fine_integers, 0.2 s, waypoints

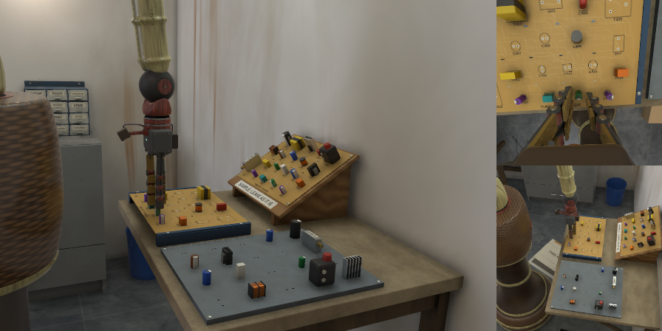R 432 -41 61, 0 0 -100, -33 -94 0, 22. Camera -152 -984 412, 67 71 -23, 73 -68 4
43240,-4052,6103,30943,-5291,20,2221

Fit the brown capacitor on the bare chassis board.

42524,-6230,7776,30940,-5293,-7,2726
